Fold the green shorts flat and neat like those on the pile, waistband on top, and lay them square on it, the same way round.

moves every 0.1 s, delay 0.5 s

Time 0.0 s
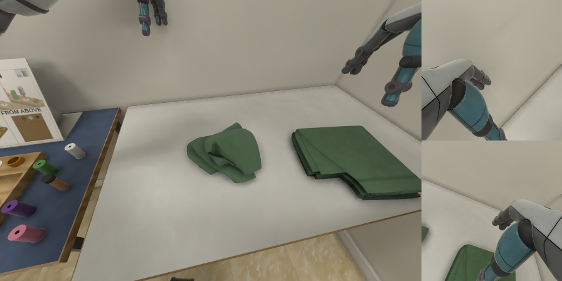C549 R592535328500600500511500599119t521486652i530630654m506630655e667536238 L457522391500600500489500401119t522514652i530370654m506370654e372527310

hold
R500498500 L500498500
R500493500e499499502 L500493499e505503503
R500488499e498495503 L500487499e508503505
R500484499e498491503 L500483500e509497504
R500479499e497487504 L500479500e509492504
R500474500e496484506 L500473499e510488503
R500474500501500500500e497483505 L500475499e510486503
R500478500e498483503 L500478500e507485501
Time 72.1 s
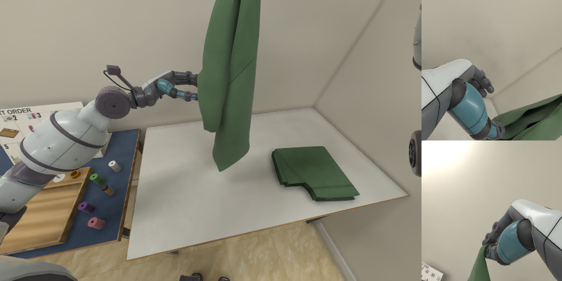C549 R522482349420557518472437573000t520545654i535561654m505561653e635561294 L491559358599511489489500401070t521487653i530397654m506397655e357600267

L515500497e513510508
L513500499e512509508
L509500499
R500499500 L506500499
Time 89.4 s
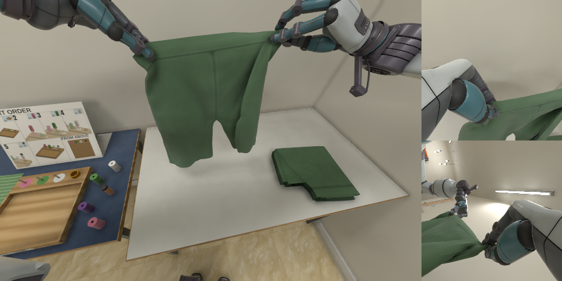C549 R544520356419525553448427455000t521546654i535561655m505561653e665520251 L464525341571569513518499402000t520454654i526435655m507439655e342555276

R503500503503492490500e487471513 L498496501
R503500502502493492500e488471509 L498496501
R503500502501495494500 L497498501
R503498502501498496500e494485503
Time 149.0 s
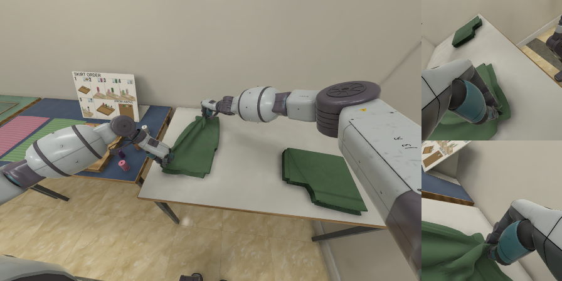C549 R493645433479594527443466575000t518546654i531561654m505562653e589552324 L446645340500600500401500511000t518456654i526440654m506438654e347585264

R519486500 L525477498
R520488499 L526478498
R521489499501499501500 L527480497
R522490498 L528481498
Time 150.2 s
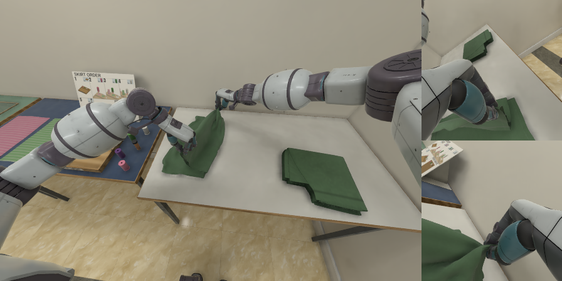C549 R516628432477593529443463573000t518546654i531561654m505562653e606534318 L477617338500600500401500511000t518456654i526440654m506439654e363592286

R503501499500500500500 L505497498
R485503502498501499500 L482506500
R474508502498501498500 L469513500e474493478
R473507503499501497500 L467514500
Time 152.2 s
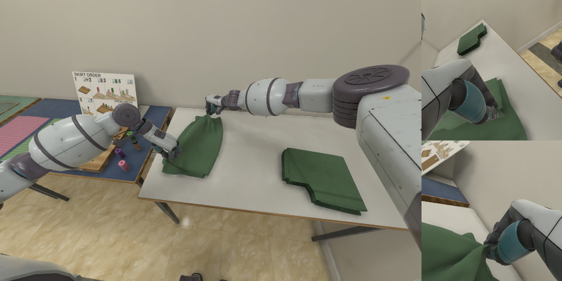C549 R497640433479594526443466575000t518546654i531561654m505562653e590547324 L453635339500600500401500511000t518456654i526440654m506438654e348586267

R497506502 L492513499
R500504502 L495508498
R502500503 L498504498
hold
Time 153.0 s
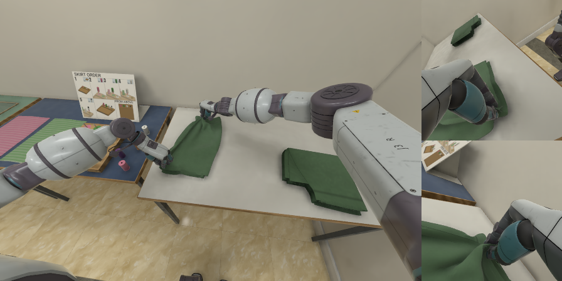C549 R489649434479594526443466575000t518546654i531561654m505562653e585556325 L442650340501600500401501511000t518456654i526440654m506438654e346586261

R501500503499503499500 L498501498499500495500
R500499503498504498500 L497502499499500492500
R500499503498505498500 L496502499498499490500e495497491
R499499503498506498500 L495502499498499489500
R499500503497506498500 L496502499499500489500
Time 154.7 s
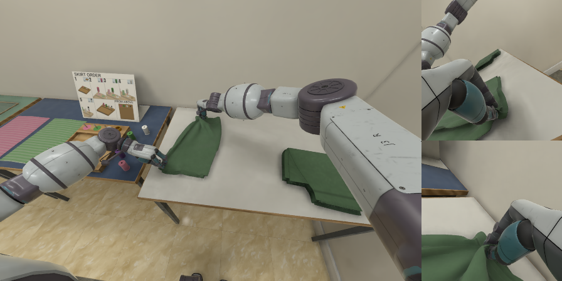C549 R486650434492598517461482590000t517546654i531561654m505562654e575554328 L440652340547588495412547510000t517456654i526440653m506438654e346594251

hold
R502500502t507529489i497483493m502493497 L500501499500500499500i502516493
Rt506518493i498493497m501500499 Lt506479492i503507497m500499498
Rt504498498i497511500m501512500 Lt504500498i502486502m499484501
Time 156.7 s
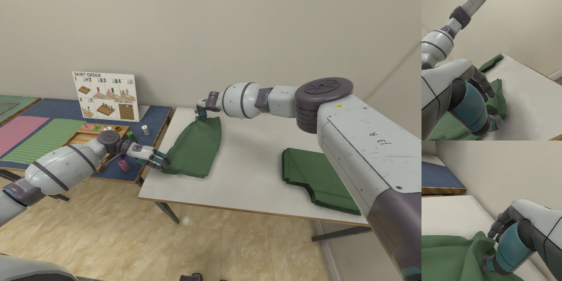C549 R486649435493598516462483591041t522527653i530589655m506589655e574553328 L440652339550587495414550509042t521473653i530411655m506411655e347595250

R509467498500503500500t500498500 L490467506500497501500
R517470497500503500500 L491468507500496502500
R524475496499503500500 L492471508500496502500e491478500
R529478495499503500500 L493475508500496501500
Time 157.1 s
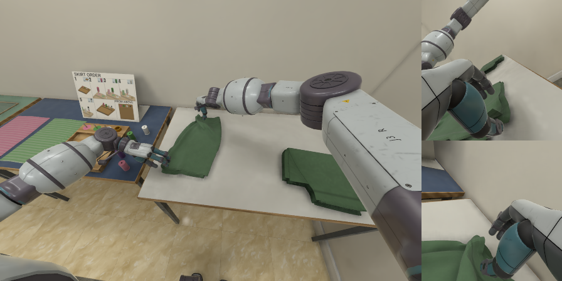C549 R486641435493598516463482591065t522516653i530601655m506601655e577546328 L438645340549587495414550509065t521485654i530399655m506399655e344589250

R531481494500503500500 L494478509500496501500
R532486494 L494481509500497502500
R533487495499502500500 L495482510500497501500
R534489494499503500500 L496484509500497501500
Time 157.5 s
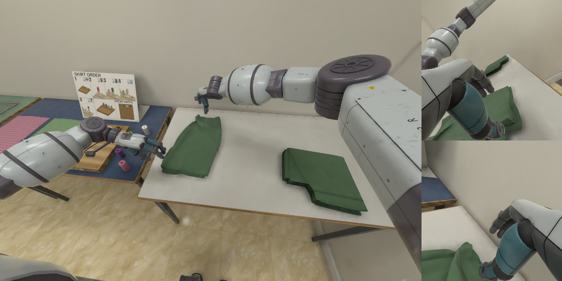C549 R492627434494598517467482593070t522513653i530603655m506603655e585538327 L434631343547588497412547505069t521487653i530397655m506397655e340580250

R535492493 L496487509500498501500
R535493494500502500500 L496487509500498501500
R536495494499502500500 L496489509500498501500
R535496494499502500500 L496490509500498501500
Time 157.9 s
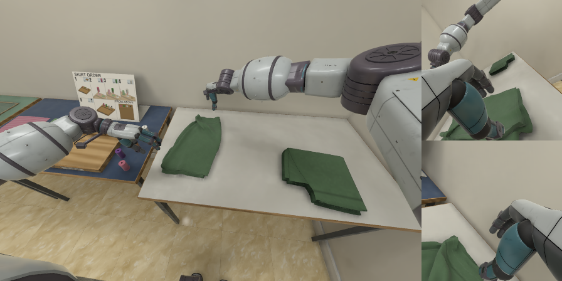C549 R506619432494598517470482594070t522513653i530603655m506603655e597532322 L431622347545589500411545500069t521487653i530397655m506396655e338576251

R532497494 L497492508500498501500
R527499495500501500500 L498494507500498501500
R519499497e511495493 L498495506
R511500498 L499498503501499501500
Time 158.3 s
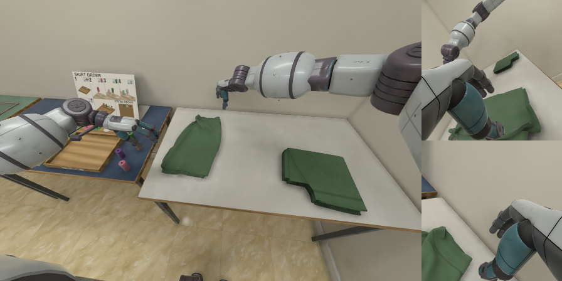C549 R521616429495598517474482595070t522513653i530603655m506603655e609530317 L429616351544590501410544497069t521487653i530397655m506396655e338574252

R504500499 L499499501
L499500500500500500500
L500500500
hold
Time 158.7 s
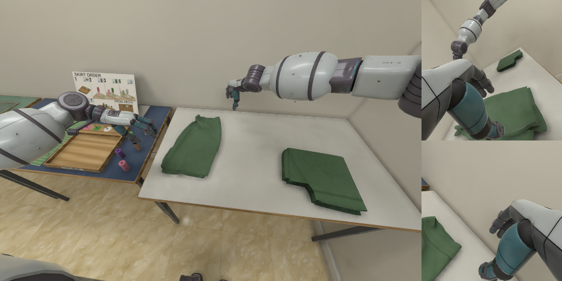C549 R534615427495598517476482595070t522513653i530603655m506603655e618529312 L428613354543590502410543494069t521487653i530397655m506396655e338574254

hold
hold
R499501500t500504500i500497500m500496500 L502500504t500495500i500503500m500504500
R498502500500499500500t500506500i500493500m500495500 L506500509500499501500t500493500i500506500m500507500
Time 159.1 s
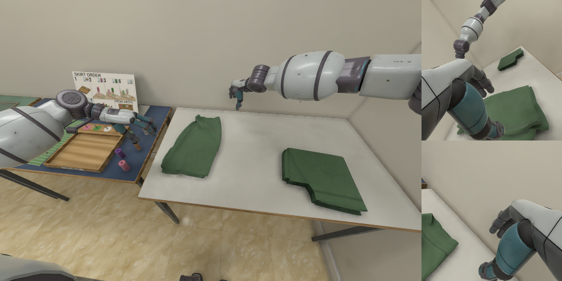C549 R536614426495598517476482595070t522513653i530603655m506603655e618528311 L428612355542591503410542494069t521487653i530397655m506396655e338573253

R496504501501497500500i500495500m500495500 L511501517500498502500i500509500m500510500e508509516
R494505501502495501500t500504500i500495500m500495500 L516501525500497502500t500496500i500505500m500505500e513513523
R493507501503494502500t500504500i500496500m500495500 L520501531499497502500t500497500i500505500m500505500
R492507502504494502500i500496500m500496500 L522502534499497503500t500497500i500504500
R492509501504493502500t499500500i500499500m500499500 L523504536500496504500t500496500
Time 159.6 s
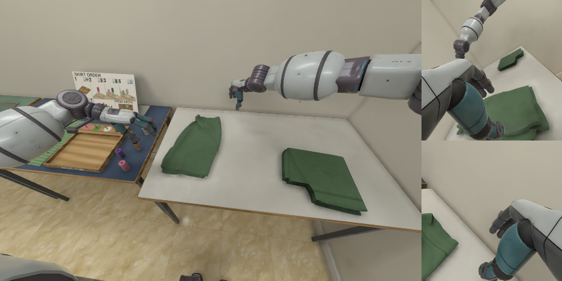C549 R536615426495598517476482595067t522514653i530601655m506601655e618528311 L428612356542591503409542494065t521485653i530399655m506399655e339575255

R492509501503493502500t500505499i500495499m500498499 L523504536501495504500t500498500i500503500m500501500
R492509501503493502500t500501500i500499500m500499500 L524504535500496503500t501493499i500505499m500503499
R491510501504492502500t500502500i500498500m500499500 L524506535500496503500t500499500i500499500m500501500e523507532
R491511501504492502500i500502500 L523507536500495504500i500498500
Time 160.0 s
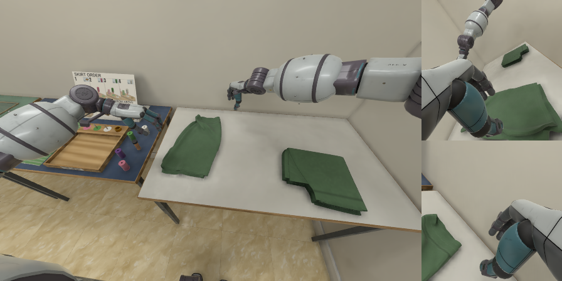C549 R533617427493598520469479593054t522520653i530595655m506595655e618531312 L436613367539592503409539490052t521479653i530407655m506407655e347582268

R492512501503493502500 L523507535501495504500m500499500
R492511501504493502500 L523508535501496504500
R491513500504492502500 L523509535500496504500
R491514501503492502500 L524510534500495504500
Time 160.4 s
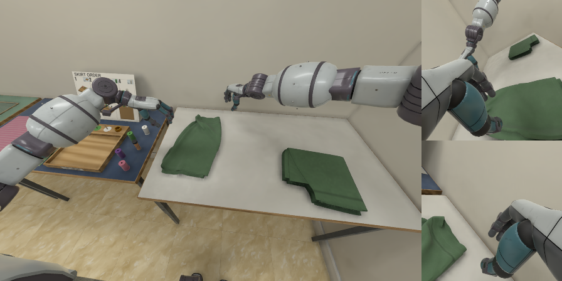C549 R529621428488596524460473587049t522523653i530592654m506593654e618535312 L446615383534594504407534484043t522474653i530412654m506410654e358588282

R491514501503492502500m500501500 L523510534501495504500
R491515500501490501500 L522512533501496504500
R492515501499488499500 L521513531500496504500e528497524
R494511504498487497500e447458523 L520515530500496503500e528496522
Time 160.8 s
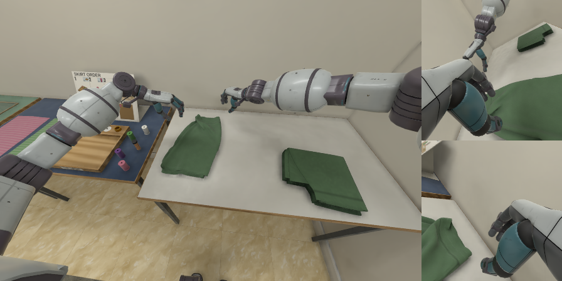C549 R525626428482594528451467581050t521523653i530593654m506593654e616539313 L456618399528596505407529479046t521475653i530409655m506409654e370590296

R494513503497486496500e447474520 L519518530500496503500
R493515502496485495500e454491516 L520523529500496504500
R493516503496485495500e466507511 L521523529500496504500
R494516502497487496500e475516509 L519523525500496504500
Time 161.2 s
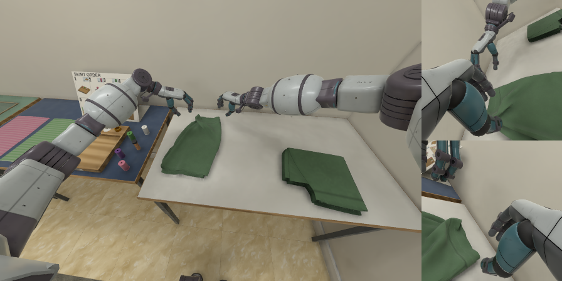C549 R520632428477593527440464571050t521523653i530593654m506594654e604531319 L466623413522597505407523473046t521475653i530409655m506409654e383589308

R495514501497489497500e481518506 L515520522500497503500
R496509501498492498500e487515504 L510515515501498502500
R496506500499495498500e492511503 L506509509501498502500
L502505503
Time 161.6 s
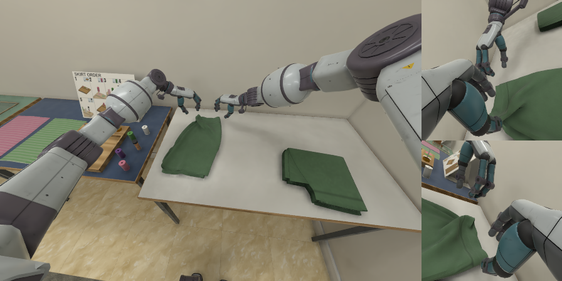C549 R517638429477595519424470557050t521523653i530593654m506594654e586527326 L475631427517598505407518467046t521475653i530409655m506409654e398589318

hold
R501500500
hold
L500501501
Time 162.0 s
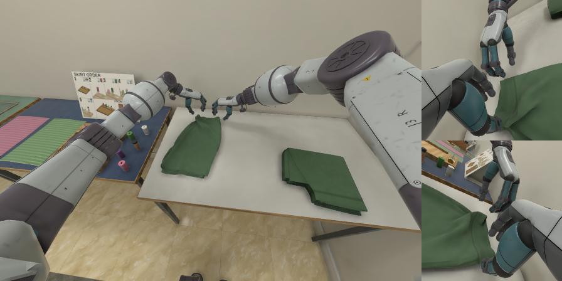C549 R515644429478597512415475546050t521523653i530593654m506594654e580533328 L480639435514599504408514464046t521475653i530409655m506409654e408588322

hold
R500501500 L500501500
R500503500 L500502499
R500506500 L500506500
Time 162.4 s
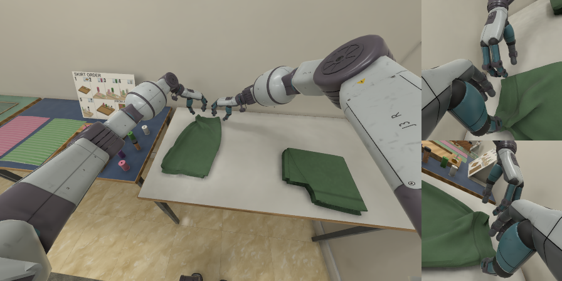C549 R515644429479597512414476545050t521523653i530593654m506594654e580533328 L481639436513599505408514463046t521475653i530409655m506409654e408588323

R499510500 L500511500
R499514500 L500515500
R500517500 L501517500
R500516500 L501516501
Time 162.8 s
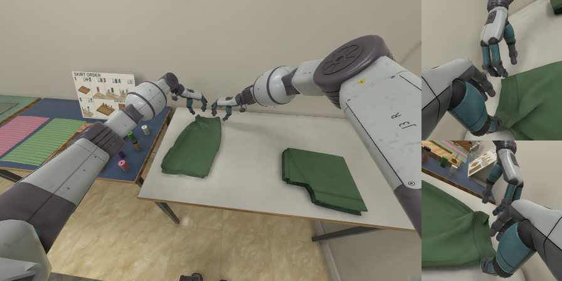C549 R515645429479597512414476545050t521523653i530593654m506594654e580534328 L481640436513599505408514463046t521475653i530409655m506409654e408588322

R499516500 L500515500
R499512500500500500500 L500512500
R499508500 L500509500
R500504500 L500505500
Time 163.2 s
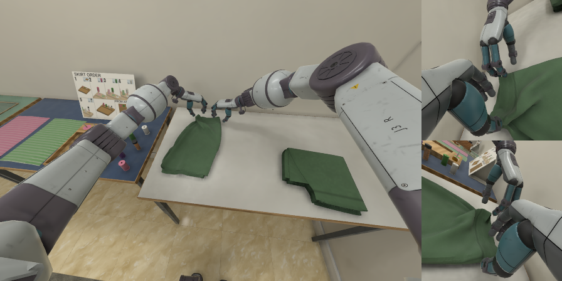C549 R515649429479597511414476545050t521523653i530593654m506594654e579539328 L481645435513599505408514463046t521475653i530409655m506409654e410590322

Rt500499500
hold
hold
Rt500502500i500498500m500497500 L500501500t500496500i500504500m500503500
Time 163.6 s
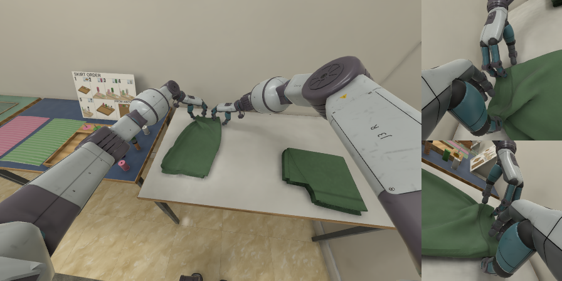C549 R515656429479597511414476545050t521523653i530593654m506594654e577544328 L481651436513599505408514463046t521475653i530409655m506409654e412592322

R500503500t500504500i500496500m500495500 L500502499t500494500i500506500m500505500
Rm500495500 Lt500494500
Ri500496500m500495500 L500501500t500495500i500506500m500505500
R499503501t500503500i500496500m500495500 L500501500t500496500i500506500m500505500
Ri500496500m500495500 L500502500t500496500i500506500m500505500
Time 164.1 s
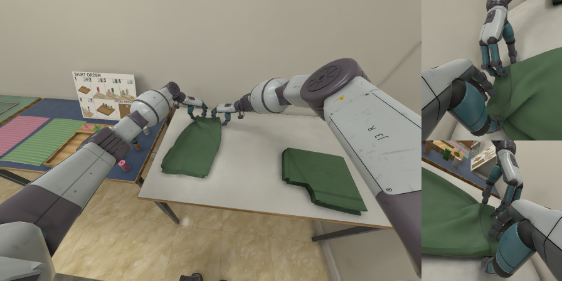C549 R515656429479597511414476545049t521524653i530593654m506594654e577544328 L481652436513599505408514463046t521475653i530409655m506409654e412592322

R500503500t500503500i500496500m500495500 L500502500t500495500i500506500m500505500
R500504500t500503500i500496500m500495500 L500502499t500495500i500506500m500505500
Rt500503500i500496500m500495500 Lt500495500i500506500m500505500
Rt500503500i500496500m500495500 L500502500t500495500i500506500m500505500
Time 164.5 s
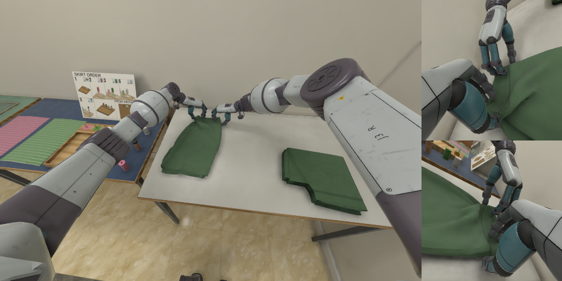C549 R515656429479597511414476545041t521527653i530588654m506587654e577544328 L481652435513599505408514463032t521468653i530416655m506415654e412593321

Rt500503500i500496500m500495500 Lt500495500i500506500m500505500
R499504501t500504501i500496501m500495500 Lt500494500i500506500m500505500
Ri500496501m500495500 Lt500494500i500507500m500505500
R500505500t500504500i500495500m500494500 Lt500494500i500507500m500505500
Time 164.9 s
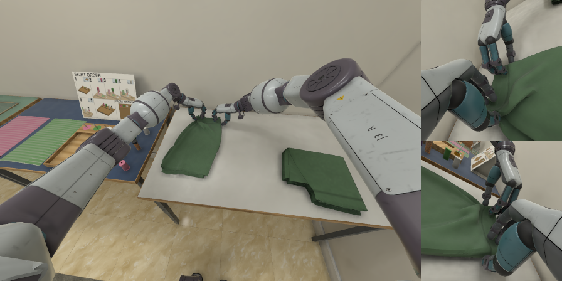C549 R515656429479597511414476546033t521529653i530583654m506581655e577544328 L481653435513599505408514463020t521463654i530424655m506422654e412593321

R500505500t500506500i500493500m500494500 Lt500494500i500507499m500505500
Rt500506500i500493500m500494500 Lt500494500m500506500
Rt500505500i500493499m500494499 Lt500492499m500506499
Rt500506500i500492499m500493499 Lt500494499m500507499
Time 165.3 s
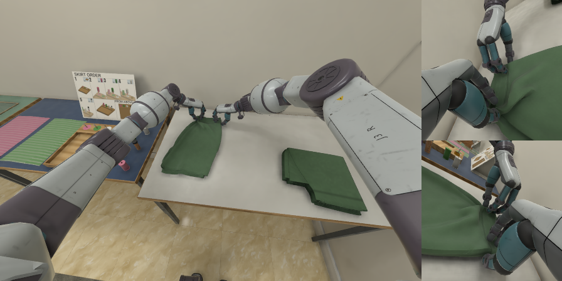C549 R515656430479597511414477545025t522532653i530578655m506575655e577544329 L481653435513599505408514463008t521457654i530431655m506427655e412593321

Rt499506500i500493500m500493499 Lt500491497i499506498m500502499
Rt499506500m500494500 Lt502481494i499513495m500504498
Rt500507500i500494499 Lt503472489i499519492m501506496
Rt500508499 Lt505471488i499520491m501507496
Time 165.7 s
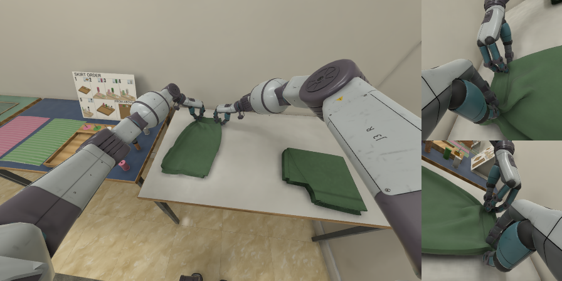C549 R515656430479597511414476545013t522537653i530571655m506569655e577544328 L481653435513599505408514463000t521454655i530436655m506433655e412593321

Rt501513496i500490496m501494497
Rt502523492i499485494m501491495 Lt505476490i496516493
Rt503531488i499480491m501489493 Li500519492
Rm501489494
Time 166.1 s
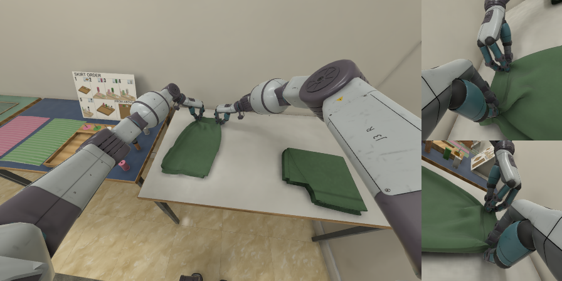C549 R515656430479597511414476545003t522541654i530565656m505563656e577544328 L481653435513599505408514463000t520448653i530438655m506437654e412593321

hold
L500501501
hold
L500501501
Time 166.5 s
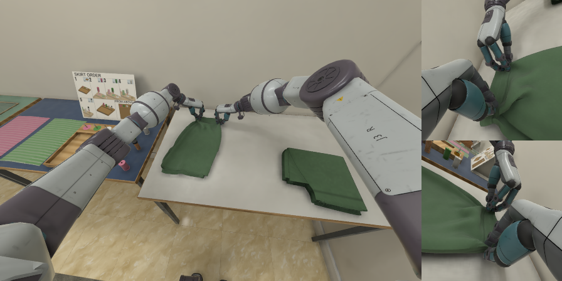C549 R515656430479597511414476545000t522542654i530563655m506563655e577545328 L481653435513599505408514463000t516446652i525437655m506437654e412593321

hold
hold
L500500501
L499499502
L499497505
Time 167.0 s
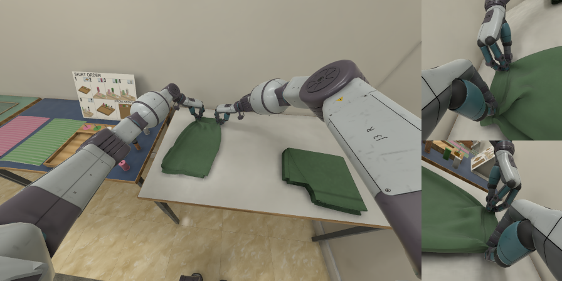C549 R515656429479597511414476545000t520542654i525563654m506562655e577545328 L481653435513599505408514463000t516447653i526438654m506437654e412593321

L498495507
L498495509
L497498510
L497499511
L496500512
L497501511
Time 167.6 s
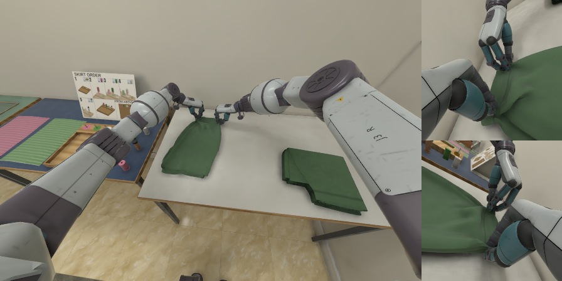C549 R515656430479597511414476545000t520542654i525563654m506562655e577545328 L481652436513599505408514463000t516447653i526438654m506437654e413592322

L498502509t505502501i503498501m500499501
L499501507t508475490i502519492m500507496
L500502504
L499502502
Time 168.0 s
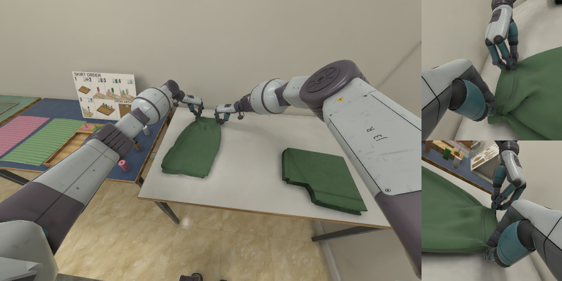C549 R515656430479597511414476545000t520542654i525563654m506562655e577545328 L479651441513599505408514463000t516447653i526438654m506437654e418589325

Li498518492
hold
hold
hold
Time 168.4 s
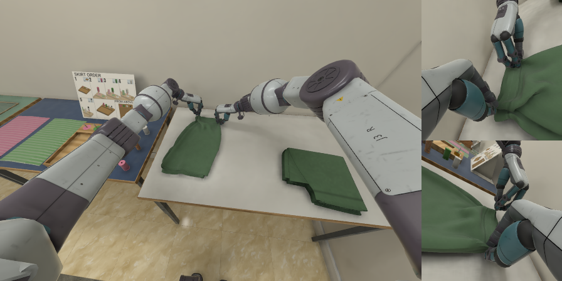C549 R515656429479597511414476545000t520542654i525563654m506562655e577545328 L478651444513599505408514463000t518446653i530439655m506437654e422587328

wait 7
L500499500
L501496499
L503492498
L505490495
L508494490
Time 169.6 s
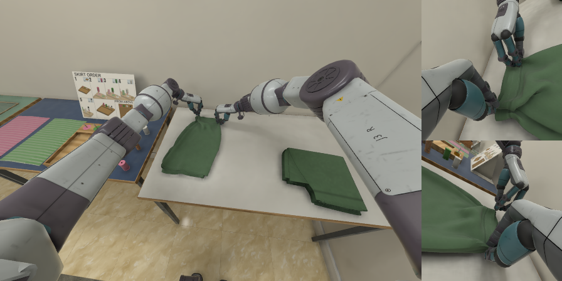C549 R515656430479597511414476545000t520542654i526563655m506562655e577545328 L478651444513599505408514463000t518445652i531439654m505437654e422587328

L510499486e483507491
L510503484t504503501i499497500m501499501
L509505485t503504500i500496500m500498501
L506512489t502504500i501496500
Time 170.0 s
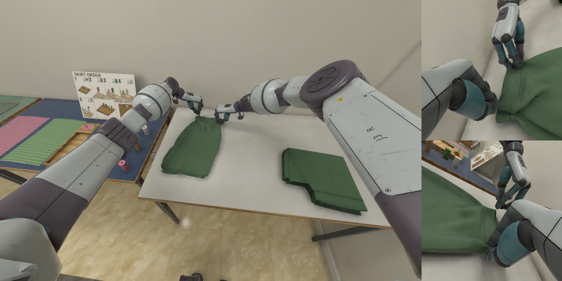C549 R515656429479597511414476545000t520542654i526563655m506562655e577545328 L479648443513599505408514463000t518445652i531439654m505437654e419587327

L504516495t502501500i501499500
L503518498t502498500i500502500m500501500
L501517499t502492498i499509498m500502499
L500512500t503483494i499515495m501506497
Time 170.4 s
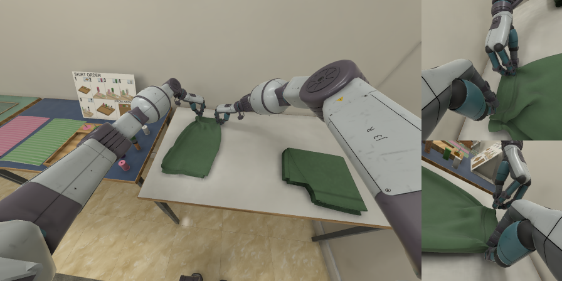C549 R515656430479597511414476545000t520542654i526563655m506562655e577545328 L484648436512599505408513463000t518447653i530436655m506436654e412591323

L499507501t504474490i498520492m501508496
L500503501t504475490
Li497519492
Lt506476490
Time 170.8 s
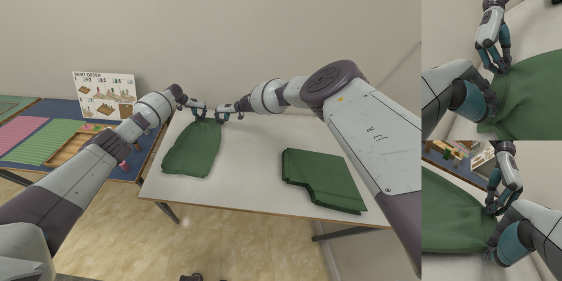C549 R515656429479597511414476545000t520542654i526563655m506562655e577545328 L485655434513599505408514463000t520448653i531436655m505435655e413594321

hold
hold
L499502502
L499502503
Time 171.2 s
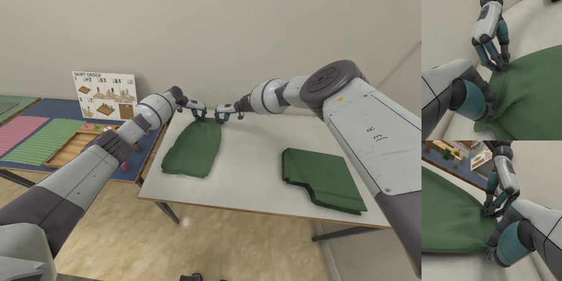C549 R515656430479597511414476545000t520542654i526563655m506562655e577545328 L485657434513599505408514463000t518445652i529437655m505437654e414595321

L498501505
L497501507
L497501508
L497502508
L496502509m501507496
L496502509
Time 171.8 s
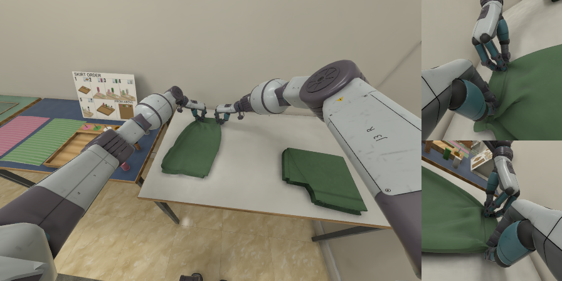C549 R515656430479597511414476545000t520542654i526563655m506562655e577545328 L484657435513599505408514463000t518446652i529438655m505437654e415594322

L495502509
L496502508
L497502507
L498502504
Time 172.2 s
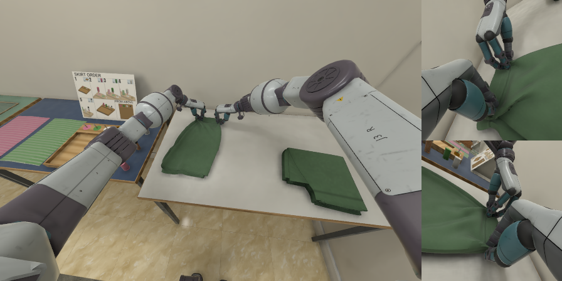C549 R514656430479597511414476545000t520542654i526563655m506563655e577545328 L483657438513599505408514463000t518446652i529438655m505437654e419592324

L498502502
hold
hold
L499499501t506477490i499518492
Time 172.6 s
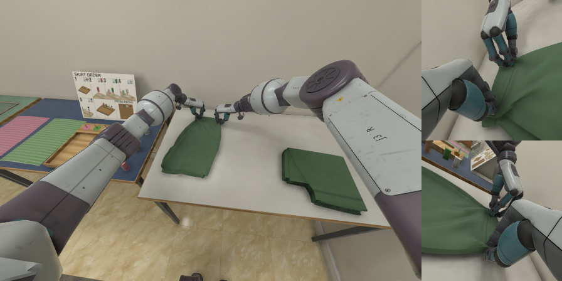C549 R515656430479597512414476545000t520542654i526563655m506562655e577545328 L482657441513599505408514463000t518446652i529438655m506437654e422590326

R501503500 L499495501t505490495i500504498m500497499
R501501500 L498488502t503515501i499483502m500482502
R500500500 L498482501t502535503i496464502m499469502
R500497500 L499477500500498500500t503533503i499469501m500475501
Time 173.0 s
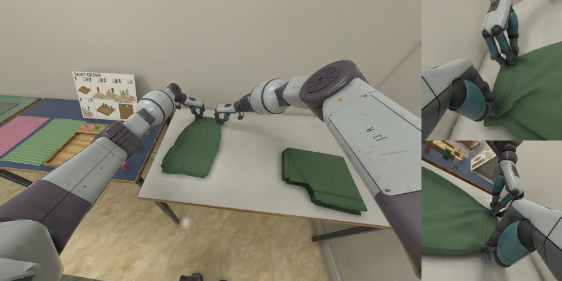C549 R514656430479597512414476545000t520542654i526563655m506563655e577545328 L481657442513599505408514463000t518446652i529438655m506437654e422590326

R500494500 L501476500499495501500t500525500i499479499m501486499e483493498
R500491500 L501478500499491502500t500511499i499491499m501492499e481493497
R500490499 L502481499498487502500t500505499
R499489499 L503485498498486502500
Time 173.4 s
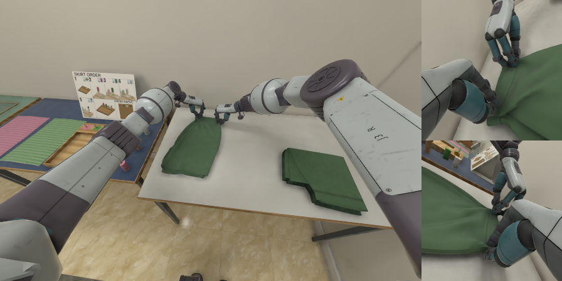C549 R515656429479597511414476545000t520542654i526563654m506562655e577544328 L481652442513599505408514463016t521458653i531424656m505420655e420589326

R498489499 L504486498499486502500
R498488499 L503488499499486502500
R498488498 L504489499498486502500
R499489499 L504490499498485502500
